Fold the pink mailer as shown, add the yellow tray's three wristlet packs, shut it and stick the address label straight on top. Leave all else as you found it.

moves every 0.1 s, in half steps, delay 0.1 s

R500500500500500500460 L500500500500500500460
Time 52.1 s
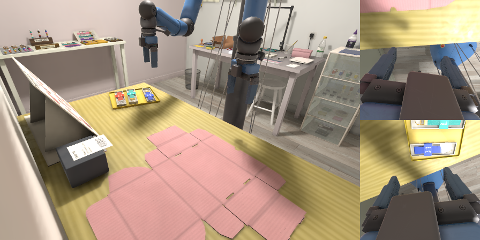C531 R462570498500600500454500589094e505535562 L554580425500600500454500589094e577546497

R493492511497500503460 L481490507495500504460
R484480525490500508460 L454472519487500511460
R476474539487500511500 L434460529485500516500
R471470547485500512500 L425456535489498517460
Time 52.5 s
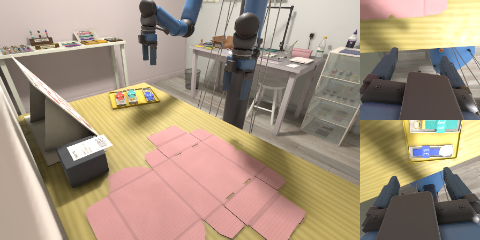C531 R461568500497600497454502589094e505536565 L549577427496600495454503589088e578546500

R467468549487502511460 L417454535491498516460
R467468549489502511465 L411454536494500517470
R466468551490500512500 L407454537496500518500
R464468552492500512500 L403454539498500518500
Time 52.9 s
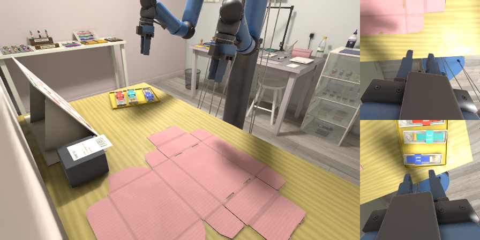C531 R453560513487598485454508589031e507540573 L528565436482598487453503588030e578547502

R463468555492502512500 L402454539498500518500
R462470557493502511500 L400456542500502517500
R464472556495500508500 L400458542503502514500
R463474555495500508500 L402462539504500511500
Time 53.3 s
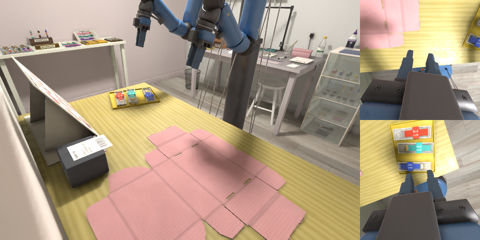C531 R444553525479595479454509588030e508542580 L507556445470595486453498588030e573546498

R464480552496502506500 L405468536506500511500
R466484551498502505500 L409474536505502509500
R467486549498502505500 L415482534506502504500
R470490545 L420488532507502502500
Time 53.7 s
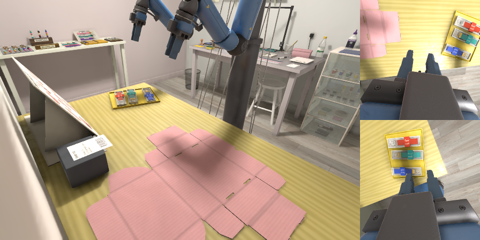C531 R436549537474594476454510588030e506542584 L486549454464593490454492588030e562544493

R480496531498500501500 L445492523
R492498512 L478496508
hold
L504500499
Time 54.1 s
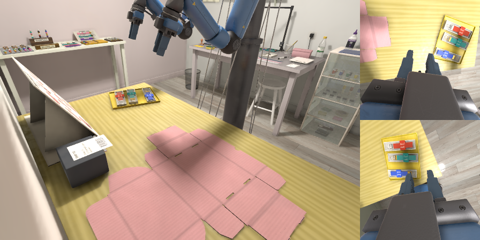C531 R432548542473593475454511588030e505542586 L476548458464593492455490589030e554542491

hold
hold
hold
B501505502
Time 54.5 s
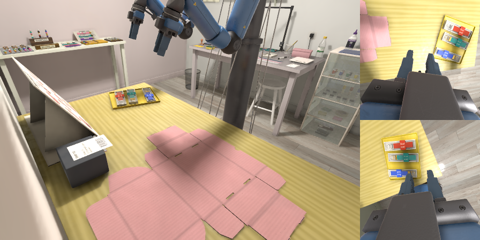C531 R433548542473593475454511588030e505542586 L476548458464593492455490589030e554542491

R501500502 B501513505
B502522509
B503530513
B504538516
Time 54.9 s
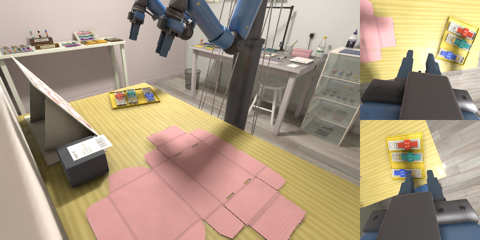C531 R435548534474593474453511587030e506542580 L480548451464593491453490588030e557542486

L504502492502500499500 B504544518
B505549521
B505554523
B505558524
